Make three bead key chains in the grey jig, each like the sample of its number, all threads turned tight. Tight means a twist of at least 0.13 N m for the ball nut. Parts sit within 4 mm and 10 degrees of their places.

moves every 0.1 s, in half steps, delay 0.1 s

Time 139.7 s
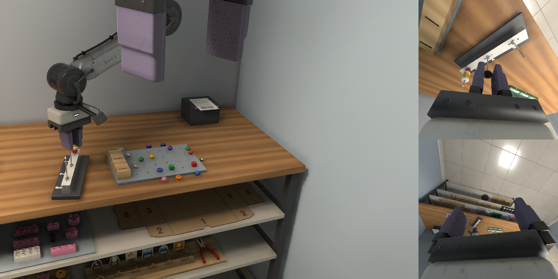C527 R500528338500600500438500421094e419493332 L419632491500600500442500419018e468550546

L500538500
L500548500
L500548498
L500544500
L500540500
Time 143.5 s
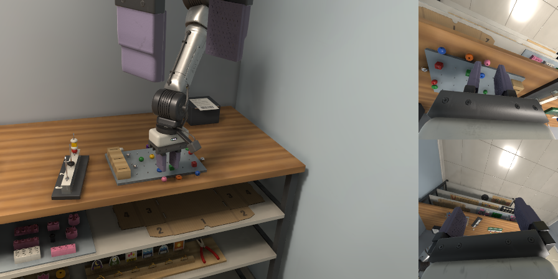C527 R500528338500600500438500421094e419493332 L483645493500600500418500443029e499534539

L498564498
L500550500
L502528502
hold
L500500500
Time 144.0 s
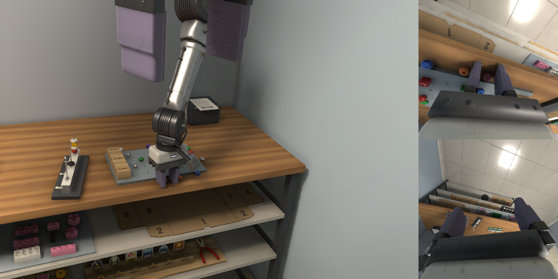C527 R500528338500600500438500421094e419493332 L483656493500600500418500443029e496540533

hold
L500500500500500500472
hold
hold
hold
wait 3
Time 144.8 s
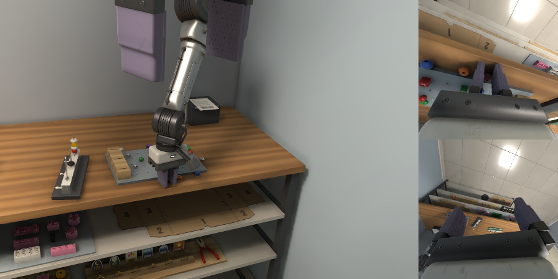C527 R500528338500600500438500421094e419493332 L483656493500600500418500443014e496540533

hold
L498494500
L486472501500496500500
L470448500500490500500
L438444499500478500500
